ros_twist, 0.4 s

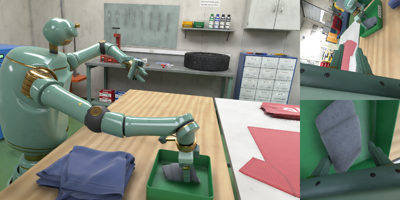R 660 -463 43, 22 27 -94, 30 89 33, 79. L 549 -21 303, 34 -91 -24, -28 15 -95, 28. Base. Camera 368 -1188 525, 18 94 -28, 98 -17 5

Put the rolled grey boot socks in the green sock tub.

right_twist: {linear: {x: -0.018, y: -0.028, z: 0.072}, angular: {x: 0.00, y: 0.00, z: 0.00}}
right_gripper: {position: 0.084}
left_twist: {linear: {x: 0.001, y: 0.001, z: 0.001}, angular: {x: 0.00, y: 0.00, z: 0.00}}
left_gripper: {position: 0.047}
cmd_vel: {linear: {x: 0.000, y: 0.000}, angular: {z: 0.000}}
